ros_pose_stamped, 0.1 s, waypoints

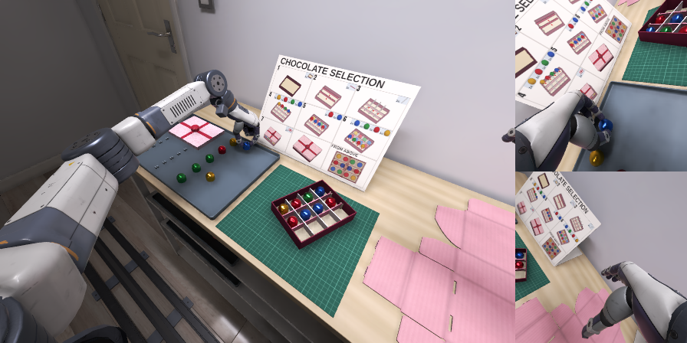R 477 -319 272, 0 0 -100, 100 0 0, 96, tips 15 -12 123, 21 106 124, 4 106 125, -13 107 122, -28 104 102. L 691 214 41, -3 6 -100, -48 88 6, 10, tips 15 -29 124, 15 -63 125, 6 -44 71, -10 -40 62, -21 -40 56. Base. Head 15 44. Camera 129 22 482, 69 19 -70, 26 -96 0
right_pose: {position: {x: 0.4768, y: -0.3187, z: 0.2717}, orientation: {x: -0.707, y: -0.707, z: 0.000, w: 0.000}}
right_gripper: {position: 0.0960}
right_thumb: {thumb_x: 0.0150, thumb_y: -0.0120, thumb_z: 0.1231}
right_index: {index_x: 0.0211, index_y: 0.1056, index_z: 0.1242}
right_middle: {middle_x: 0.0040, middle_y: 0.1063, middle_z: 0.1253}
right_ring: {ring_x: -0.0125, ring_y: 0.1067, ring_z: 0.1216}
right_little: {little_x: -0.0281, little_y: 0.1044, little_z: 0.1022}
left_pose: {position: {x: 0.6907, y: 0.2140, z: 0.0414}, orientation: {x: 0.246, y: -0.969, z: -0.031, w: 0.007}}
left_gripper: {position: 0.0100}
left_thumb: {thumb_x: 0.0150, thumb_y: -0.0285, thumb_z: 0.1241}
left_index: {index_x: 0.0155, index_y: -0.0634, index_z: 0.1248}
left_middle: {middle_x: 0.0062, middle_y: -0.0437, middle_z: 0.0705}
left_ring: {ring_x: -0.0095, ring_y: -0.0405, ring_z: 0.0624}
left_little: {little_x: -0.0209, little_y: -0.0396, little_z: 0.0564}
base: {forward: 0.0000, left: 0.0000, turn_left: 0.000}
head: {pan: 0.268, tilt: 0.773}

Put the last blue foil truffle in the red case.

right_pose: {position: {x: 0.4764, y: -0.3186, z: 0.2718}, orientation: {x: -0.707, y: -0.707, z: 0.000, w: 0.000}}
left_pose: {position: {x: 0.6797, y: 0.2053, z: 0.0588}, orientation: {x: 0.240, y: -0.970, z: -0.031, w: 0.006}}
left_gripper: {position: 0.0000}
left_thumb: {thumb_x: 0.0161, thumb_y: -0.0420, thumb_z: 0.1205}
left_index: {index_x: 0.0172, index_y: -0.0510, index_z: 0.1210}
left_middle: {middle_x: 0.0062, middle_y: -0.0436, middle_z: 0.0690}
left_ring: {ring_x: -0.0096, ring_y: -0.0405, ring_z: 0.0609}
left_little: {little_x: -0.0205, little_y: -0.0404, little_z: 0.0549}
base: {forward: -0.0001, left: -0.0004, turn_left: -0.001}
head: {pan: 0.271, tilt: 0.774}
